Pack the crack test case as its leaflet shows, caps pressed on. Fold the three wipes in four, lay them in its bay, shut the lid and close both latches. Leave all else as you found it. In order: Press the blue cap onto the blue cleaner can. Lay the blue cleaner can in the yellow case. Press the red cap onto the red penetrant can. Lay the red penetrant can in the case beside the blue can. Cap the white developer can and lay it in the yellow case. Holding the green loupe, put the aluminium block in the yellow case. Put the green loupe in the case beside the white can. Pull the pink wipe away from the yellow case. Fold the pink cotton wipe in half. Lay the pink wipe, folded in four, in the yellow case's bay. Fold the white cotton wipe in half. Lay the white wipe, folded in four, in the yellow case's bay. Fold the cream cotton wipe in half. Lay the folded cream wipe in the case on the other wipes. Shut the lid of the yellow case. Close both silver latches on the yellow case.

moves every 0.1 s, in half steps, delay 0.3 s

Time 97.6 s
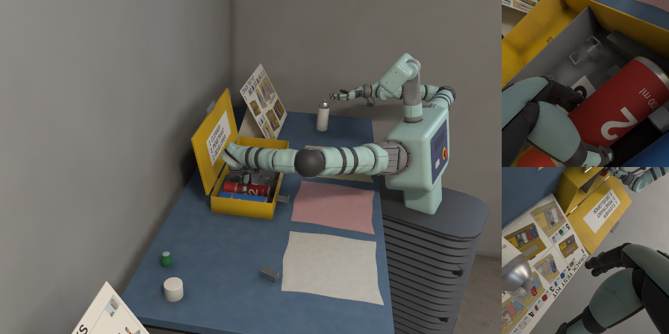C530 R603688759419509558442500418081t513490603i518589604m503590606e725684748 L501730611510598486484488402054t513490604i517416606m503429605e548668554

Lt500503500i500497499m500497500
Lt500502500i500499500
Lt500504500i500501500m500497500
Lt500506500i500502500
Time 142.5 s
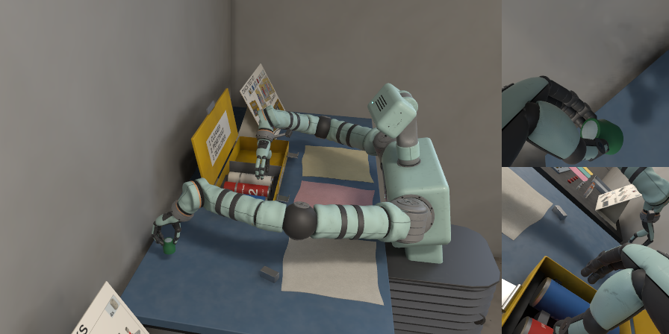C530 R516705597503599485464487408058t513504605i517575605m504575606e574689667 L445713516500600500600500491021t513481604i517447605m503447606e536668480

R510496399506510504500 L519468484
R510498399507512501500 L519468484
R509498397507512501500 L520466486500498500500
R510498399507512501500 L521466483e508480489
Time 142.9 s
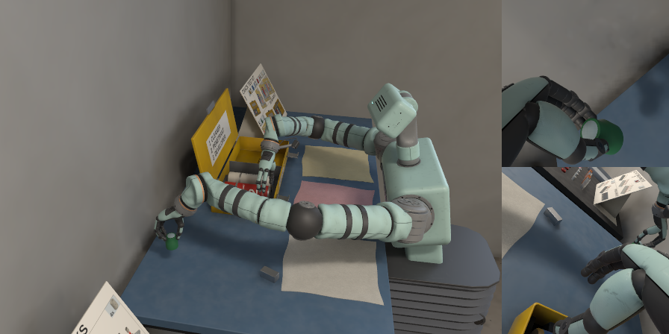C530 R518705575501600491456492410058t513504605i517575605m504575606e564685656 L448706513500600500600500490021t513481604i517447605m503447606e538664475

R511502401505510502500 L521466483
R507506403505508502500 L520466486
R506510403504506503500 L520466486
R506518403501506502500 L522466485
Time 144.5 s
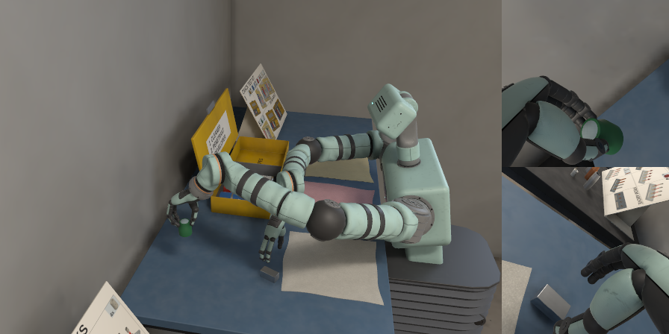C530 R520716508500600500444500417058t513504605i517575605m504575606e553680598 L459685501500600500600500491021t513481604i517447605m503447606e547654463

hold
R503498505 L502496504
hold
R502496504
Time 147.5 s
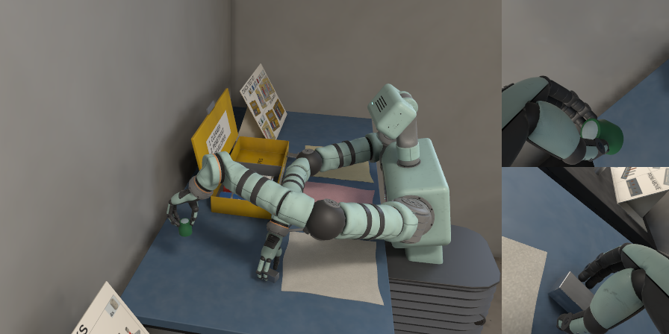C530 R519733506500600500444500417041t513511605i517565605m504565606e554690596 L459685501500600500600500491021t513481605i518447605m504447606e547654463

Rt500505500i500495500m500494500
Rt500505500i500495500m500494500
Rt500505500i500495500m500494499
Rt500505500i500495500m500494499
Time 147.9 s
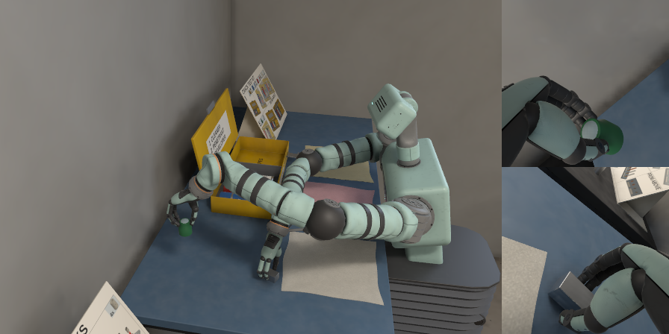C530 R519733506500600500444500417031t513515605i517559605m504558606e554690596 L459685501500600500600500491021t513481605i518447605m504447606e547654463

Rt499500500i500495500m500499500
Rt500505499i500498499m500498499
Rt500511497i500495498m500497498
Rt501518495i500492497m500495498
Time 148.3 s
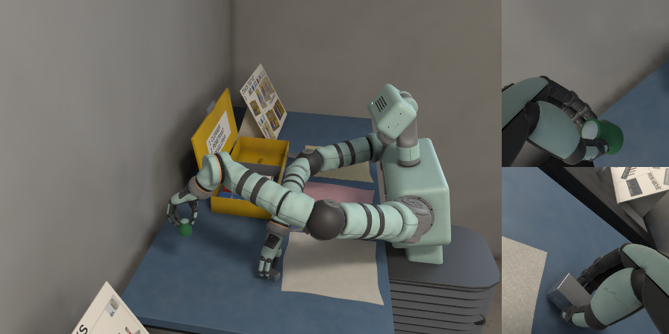C530 R519733506500600500444500417022t513519605i517554606m504553606e554690596 L459685501500600500600500491021t513481605i518447605m504447606e547654463

Rt501518495i500491497m500494498
R503496501i500490497m500493498
hold
hold
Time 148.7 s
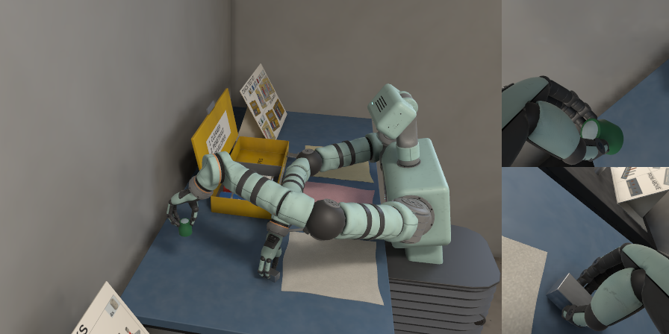C530 R519733506500600500444500417020t513521604i518553605m504553605e554690596 L459685501500600500600500491021t513481605i518447605m504447606e547654463

hold
R502490504
R502482504
R503470505
R504458509
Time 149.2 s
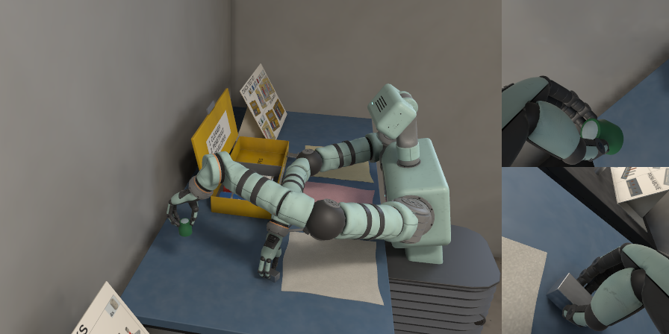C530 R519733506500600500444500417020t513521604i518553605m504553606e554690596 L459685501500600500600500491021t513481605i518447605m504447606e547654463

R505446520502498499500
R505440533
R506446548500496500500
R507454564502496499500
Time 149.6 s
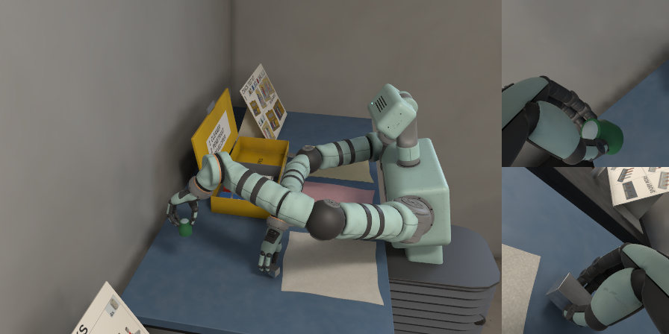C530 R519726507500600500444500417020t513521604i518553605m504553606e554685598 L459685501500600500600500491021t513481605i518447605m504447606e547654463

R508462579502494499500
R508466588502492499500
R507470595504492498500
R509474598503494496500
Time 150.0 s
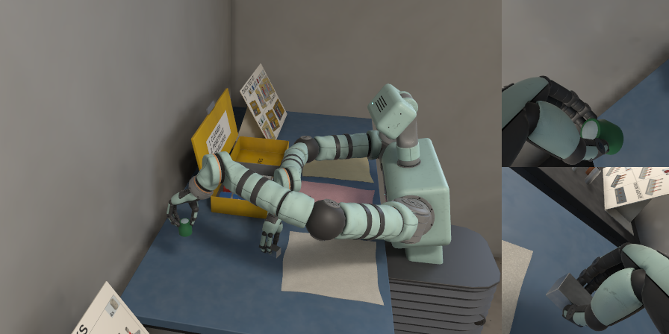C530 R520716519500600501446501416020t513521604i518553605m504553606e552681611 L459685501500600500600500491021t513481605i518447605m504447606e547654463

R509476598503492496500
R507478599504492498500
R505482600504492498500
R503486601504490498500
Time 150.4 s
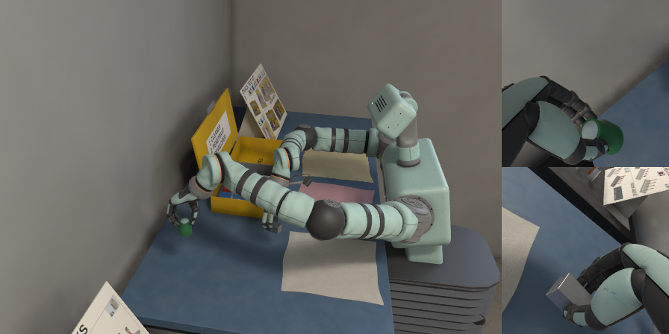C530 R521710539500600502451502413020t513521604i518553605m504553606e553680630 L459685501500600500600500491021t513481605i518447605m504447606e547654463

R501490602504490498500
R501492600503490496500t502517496m500493497
R501494600503490496500 L503496501498500501500
R500496603504490498500
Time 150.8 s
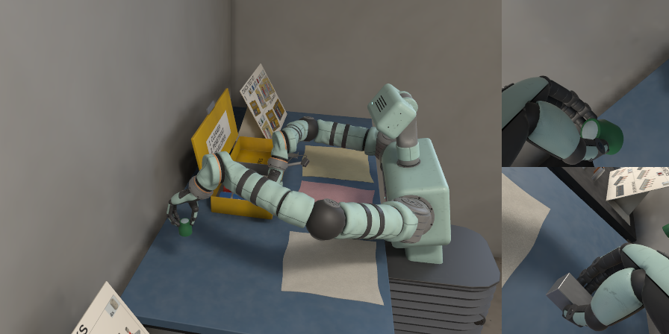C530 R522707561500600504457504410020t513521604i518553605m504553606e560680648 L459685501500600500600500491021t513481605i518447605m504447606e547654463

R499498601504490498500
R499498601504490498500
R499496601504490498500
R499496601504490498500
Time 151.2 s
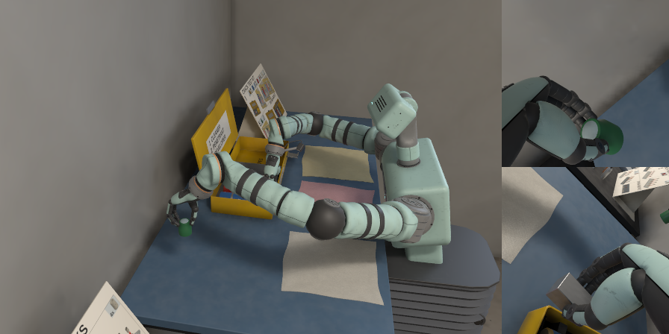C530 R521706583501600505464505407020t514521605i518553605m503553606e568681662 L459685501500600500600500491021t513481605i518447605m504447606e547654463

R499498601504490498500
R501500600504490498500
R500500598504490498500
R498502595504492498500
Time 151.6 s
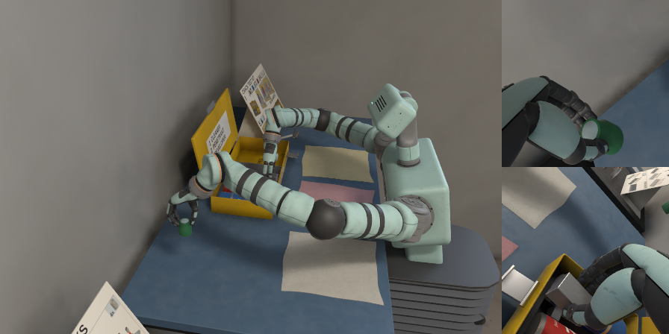C530 R521706605501600507471507405020t514521605i518553605m503553606e578682672 L459685501500600500600500491021t513481605i518447605m504447606e547654463

R498510586504492498500
R500518576504494498500
R502528562502496499500
R501536551502496499500
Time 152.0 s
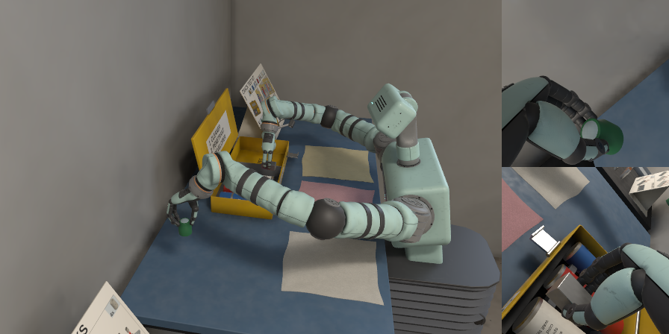C530 R520707626501600509478509403020t514521605i518553605m503553605e585682677 L459685502500600500600500491021t513481605i518447605m504447606e547654463

R502536535
R502530521
R503520514
R504510507
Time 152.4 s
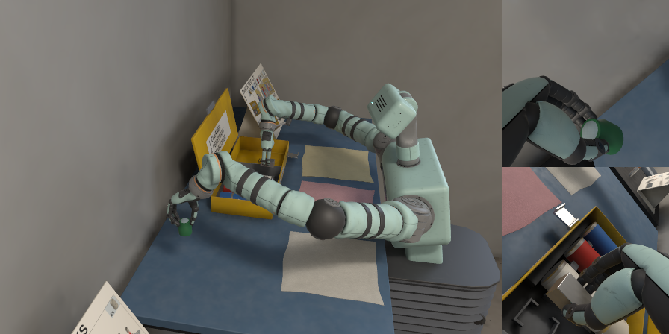C530 R520714639502599510482510402020t514521605i518553605m503553605e588685679 L459685502500600500600500491021t513481605i518447605m504447606e547654463

R503504501
R502498499
hold
hold
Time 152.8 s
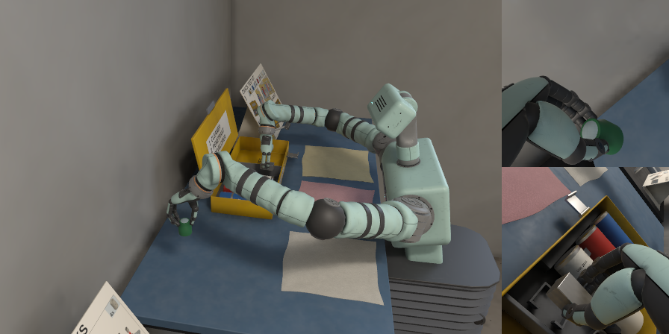C530 R520719642502599510482511402020t514521605i518553605m503553605e589687680 L459685502500600500600500491021t513481605i518447605m504447606e547654463

hold
hold
hold
R503496496
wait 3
R502500499
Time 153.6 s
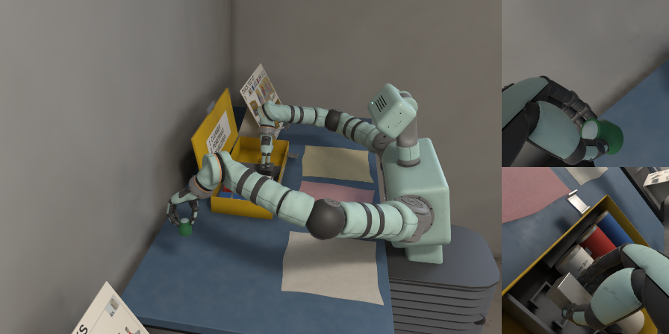C530 R520719641502599511482511402020t514521605i518553605m503553605e589687680 L459685502500600500600500491021t513481605i518447605m504447606e547654463

R502504499500498500500
R502508499
R501514497500496500500
R501518497
R499518498500496500500
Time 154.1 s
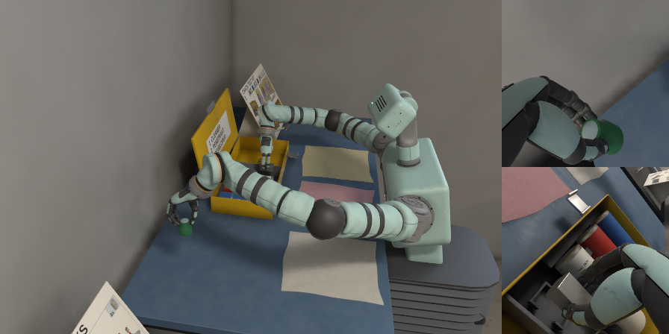C530 R520720641502599511483511402020t514521605i518553605m503553605e589688680 L459685502500600500600500491021t513481605i518447605m504447606e547654463

R502516499500496500500
R502516499500496500500
R501510497
R502504499501498502500
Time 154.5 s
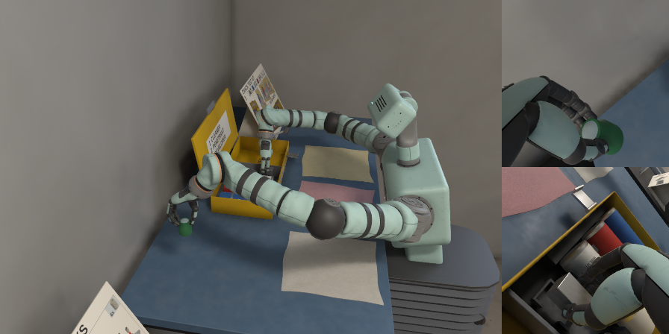C530 R519725641502599510486511402020t514521605i518553605m503553605e588690679 L459685502500600500600500491021t513481605i518447605m504447606e547654463

R502500499
R502498499500500500500t500517495i499489496
hold
hold
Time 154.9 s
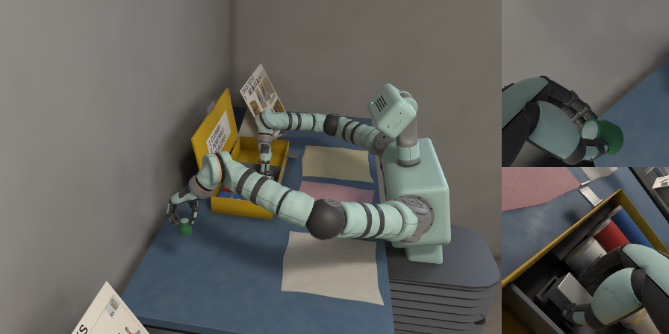C530 R519727641501599511487511401020t514521605i518553605m503553605e588691679 L459685502500600500600500491021t513481605i518447605m504447606e547654463

hold
hold
R503500501
R503502501
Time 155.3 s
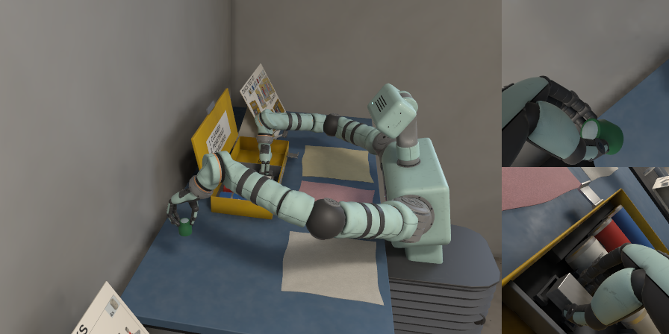C530 R519727641502599510487511401020t513520605i517553605m503553605e588691679 L459685502500600500600500491021t513481605i518447605m504447606e547654463

R504502498
R504502498
R504504498
R502506499
R502496499
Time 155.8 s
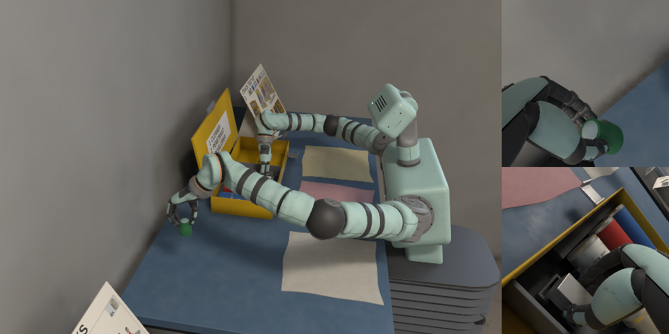C530 R519728641502599510487510401020t513520605i517553605m503552605e588692679 L459685502500600500600500491021t513481605i518447605m504447606e547654463

hold
hold
Ri499491497
hold
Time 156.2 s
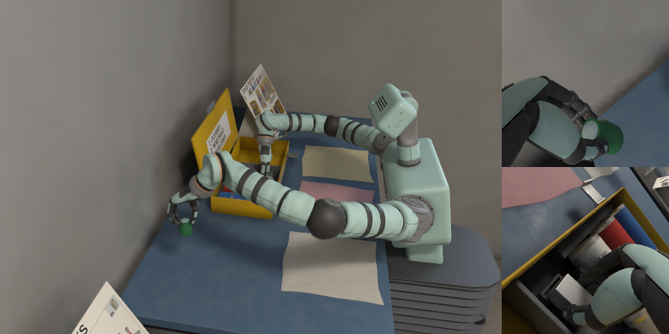C530 R519728641501599510487510401020t513520605i517552605m503552605e588692679 L459685502500600500600500491021t513481605i518447605m504447606e547654463

hold
hold
hold
hold
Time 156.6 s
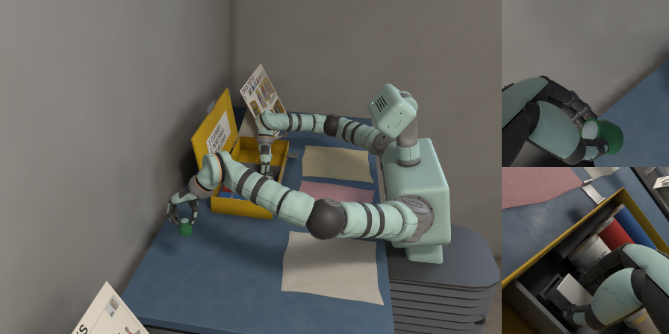C530 R519728641502599510487511401020t513520605i516553605m503552605e588692679 L459685502500600500600500491021t513481605i518447605m504447606e547654463

R503498496
hold
R503498496499500498500
hold
R503500496
R503502496
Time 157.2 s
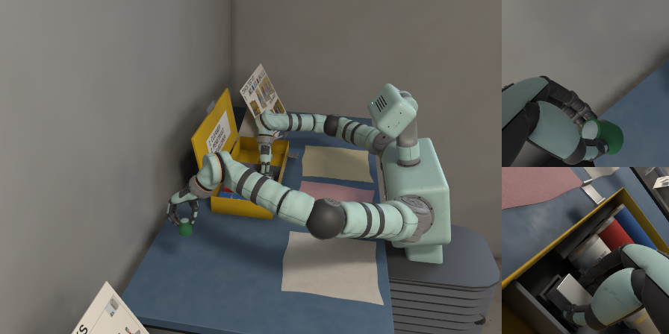C530 R519728641502599510487510401020t513520605i516553605m503552605e588692679 L459685502500600500600500491021t513481605i518447605m504447606e547654463

R503504496
R503506496
R501496497
hold
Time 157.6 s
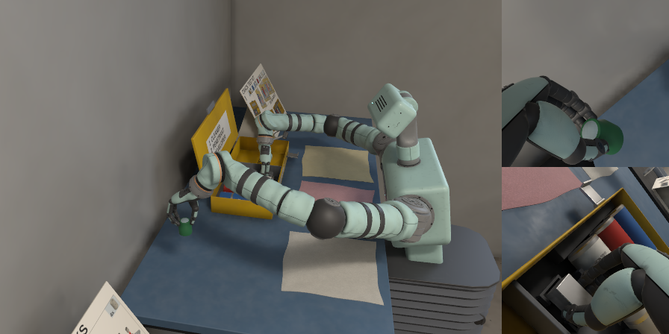C530 R520729641502600509487510401020t513520605i516552605m503551605e588692679 L459685502500600500600500491021t513481605i518447605m504447606e547654463

hold
hold
hold
hold
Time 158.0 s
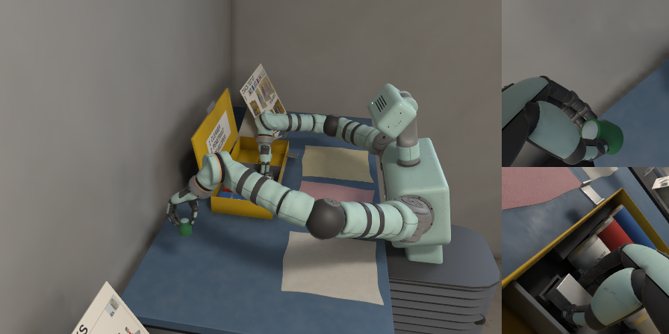C530 R519728641502600510487510401020t513520605i516552605m503551605e588692679 L459685502500600500600500491021t513481605i518447605m504447606e547654463

R503498496t499518495m501496498
R503498496500500500500
R504498498498500501500
R504498498496500502500
R504496498494500501500
R504496500490498503500
